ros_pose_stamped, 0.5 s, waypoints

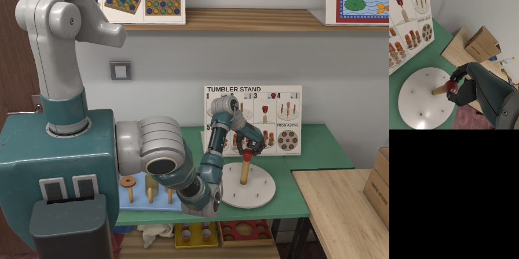R 441 -528 1070, -1 1 -100, -8 -100 -1, 30, tips 15 24 124, 24 69 125, 6 69 125, -10 43 56, -22 41 51. Base. Camera -535 -111 1867, 81 -18 -56, -19 -98 4
pose: {position: {x: 0.4412, y: -0.5282, z: 1.0695}, orientation: {x: -0.999, y: 0.042, z: 0.007, w: 0.006}}
gripper: {position: 0.0303}
thumb: {thumb_x: 0.0150, thumb_y: 0.0241, thumb_z: 0.1239}
index: {index_x: 0.0242, index_y: 0.0695, index_z: 0.1251}
middle: {middle_x: 0.0060, middle_y: 0.0695, middle_z: 0.1248}
ring: {ring_x: -0.0103, ring_y: 0.0425, ring_z: 0.0559}
little: {little_x: -0.0217, little_y: 0.0411, little_z: 0.0508}
base: {forward: 0.0000, left: 0.0000, turn_left: 0.000}

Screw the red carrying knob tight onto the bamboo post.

pose: {position: {x: 0.4423, y: -0.5272, z: 1.0704}, orientation: {x: -0.949, y: 0.314, z: 0.013, w: 0.001}}
gripper: {position: 0.0166}
thumb: {thumb_x: 0.0174, thumb_y: 0.0482, thumb_z: 0.1168}
index: {index_x: 0.0222, index_y: 0.0574, index_z: 0.1221}
middle: {middle_x: 0.0060, middle_y: 0.0576, middle_z: 0.1208}
ring: {ring_x: -0.0105, ring_y: 0.0431, ring_z: 0.0557}
little: {little_x: -0.0216, little_y: 0.0421, little_z: 0.0508}
